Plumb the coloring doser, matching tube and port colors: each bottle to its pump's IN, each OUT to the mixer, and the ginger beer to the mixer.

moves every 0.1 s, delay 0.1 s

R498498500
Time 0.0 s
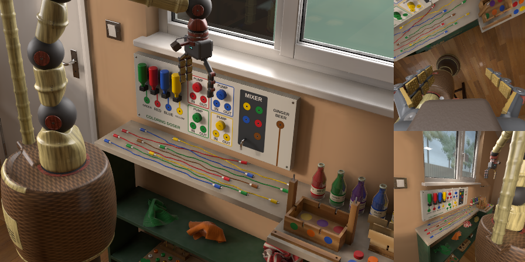C530 R502703667499600500554500416132e399617669

R498500500
R499503500e503505500
R499507500e503509500
R498511500e502514500
R498515500e502517500
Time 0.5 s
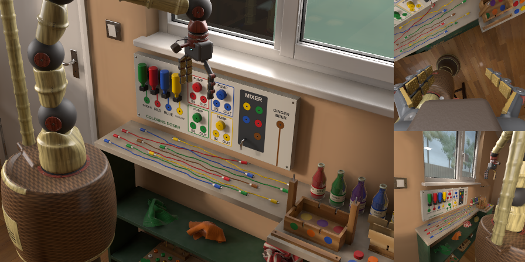C530 R502706668499600500554500416132e399620669

R498519500e502520500
R499522500e503521500
R499524500e503521500
R499521499e502521500
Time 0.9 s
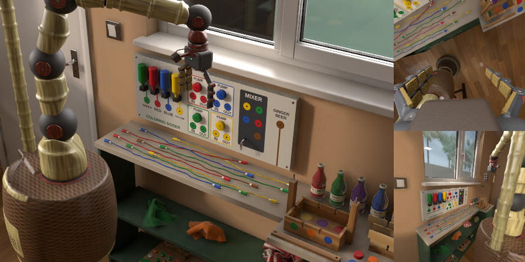C530 R502716668499600500554500416132e400629669

R498519499e502521500
R498519500e502521500
R498520500e502521500
R499518500e502521500
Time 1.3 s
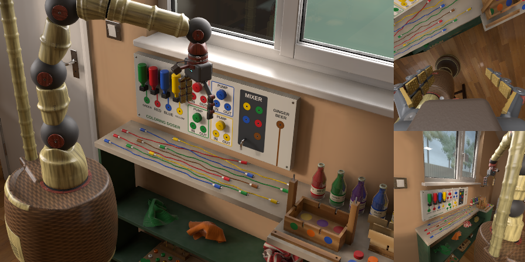C530 R502725667499600500554500416132e400638669

R499518500e502521500
R499518500e502521500
R498520500e502521500
R498519500e502521500
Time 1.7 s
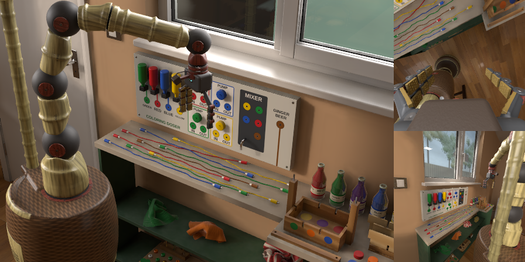C530 R502734667499600500554500416132e400647669

R499520500e502521500
R499519500e502521500
R499518500e502521500
R499519500e502521500
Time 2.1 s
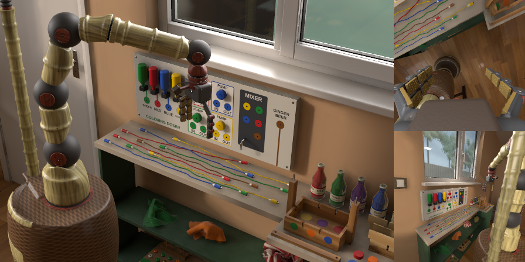C530 R502743667499600500554500416132e400656669

R498519500e502521500
R498520500e502521500
R499518500e502521500
R499518500e502521500
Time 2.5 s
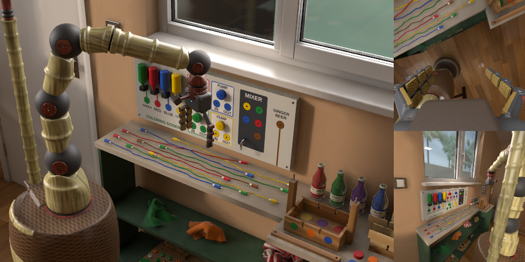C530 R502752668499600500554500416132e400665669

R499519500e502521500
R498519500e502521500
R498519499e502521500
R499519499e502521500
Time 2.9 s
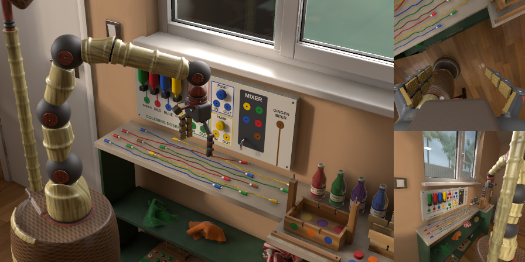C530 R502761668499600500554500416132e400674669

R499519500e502521500
R499519500e502521500
R499519500e502521500
R499518500e502521500
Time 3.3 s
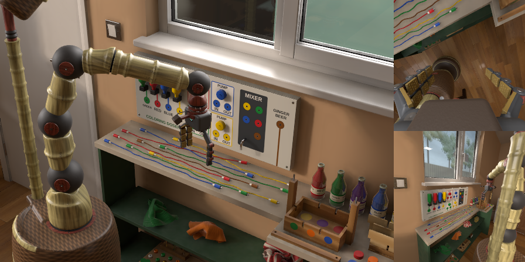C530 R502770667499600500554500416132e400683669

R499515500e501520500
R498511500e501519500
R498507500e501513500
R499503500
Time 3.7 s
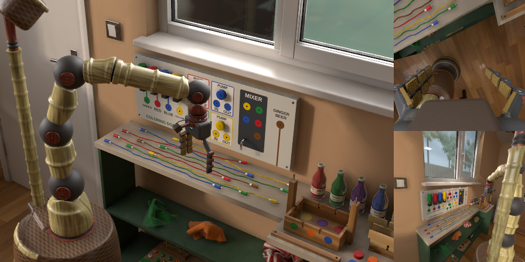C530 R502776667499600500554500416132e399691669

hold
hold
hold
hold
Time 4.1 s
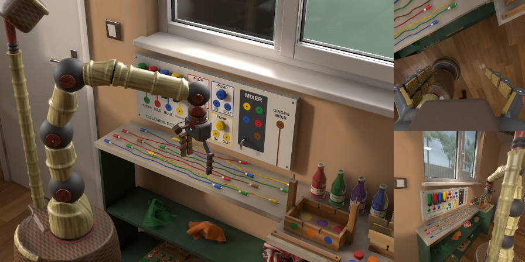C530 R502777667499600500554500416132e400691669

hold
B500494500
B502482500
B503467500
B504454500
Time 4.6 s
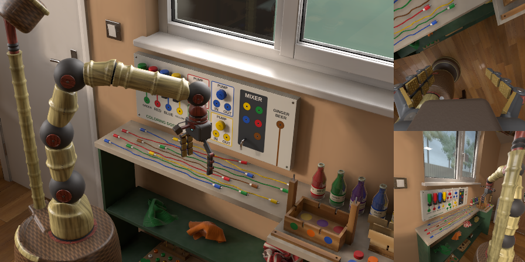C530 R504777664500600499554500416132e404691663

R501500496 B505447500
B505446500
B504450500
B504460500
